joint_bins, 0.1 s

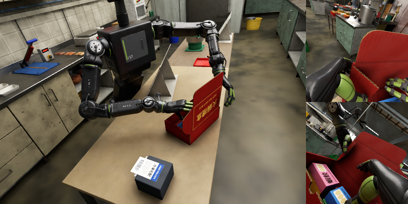R joints 34 34 -64 103 -17 -20 64, 515 5 881, 52 44 -73, 55 48 68, 96, tips 16 -8 123, 21 102 125, 4 105 126, -13 106 121, -28 103 103. L joints 82 51 -104 96 59 -19 93, 572 137 926, 6 -73 -68, -98 -17 9, 75, tips 15 0 124, 21 -90 126, 4 -91 125, -12 -91 122, -27 -91 108. Torso joints 437. Base. Camera 990 -510 1455, -70 44 -56, 61 78 -14

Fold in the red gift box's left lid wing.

128 128 128 128 128 128 128 251 127 128 128 128 128 128 128 128 128 128 128 128 128 128 128 141 128 110 125 165 140 96 191 128 128 128 128 128 128 128 128 128 128 128 128 128 128 128 128 128 128 128
